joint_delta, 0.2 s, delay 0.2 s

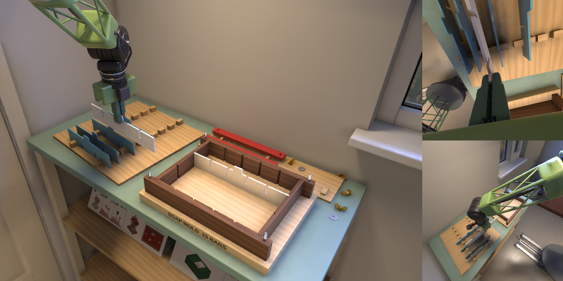R joints -14 49 78 0 53 -54, 980 223 132, 0 0 -100, 92 -38 0, 3. Torso joints 680. Base. Camera 256 -281 632, 80 24 -55, 31 -95 3

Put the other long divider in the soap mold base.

R555464582502455431497 B500500500
